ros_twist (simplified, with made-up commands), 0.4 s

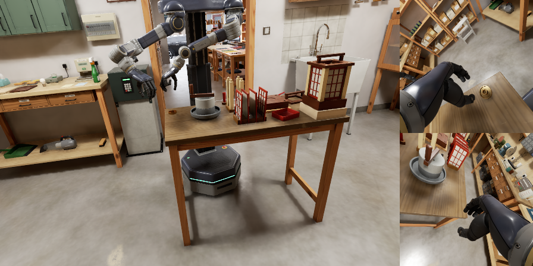R 405 -509 1002, 0 0 -100, 64 77 0, 43, tips 15 18 124, 21 76 125, 4 77 125, -12 77 122, -27 79 109. L 202 -334 963, 0 1 -100, 26 97 1, 42, tips 15 -18 125, 24 -75 126, 6 -75 125, -10 -40 66, -21 -39 60. Base. Camera 1555 -679 1303, -84 32 -43, 39 92 -8

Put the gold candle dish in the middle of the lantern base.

right_twist: {linear: {x: 0.000, y: 0.000, z: 0.000}, angular: {x: 0.00, y: 0.00, z: 0.00}}
right_gripper: {position: 0.043}
right_thumb: {thumb_x: 0.000, thumb_y: 0.000, thumb_z: 0.000}
right_index: {index_x: 0.000, index_y: 0.000, index_z: 0.000}
right_middle: {middle_x: 0.000, middle_y: 0.000, middle_z: 0.000}
right_ring: {ring_x: 0.000, ring_y: 0.000, ring_z: 0.000}
right_little: {little_x: 0.000, little_y: 0.000, little_z: 0.000}
left_twist: {linear: {x: -0.005, y: -0.012, z: -0.203}, angular: {x: 0.00, y: 0.00, z: 0.00}}
left_gripper: {position: 0.042}
left_thumb: {thumb_x: 0.000, thumb_y: 0.000, thumb_z: 0.000}
left_index: {index_x: 0.000, index_y: 0.000, index_z: 0.000}
left_middle: {middle_x: 0.000, middle_y: 0.000, middle_z: 0.000}
left_ring: {ring_x: 0.000, ring_y: 0.000, ring_z: 0.000}
left_little: {little_x: 0.000, little_y: 0.000, little_z: 0.000}
cmd_vel: {linear: {x: 0.000, y: 0.000}, angular: {z: 0.000}}
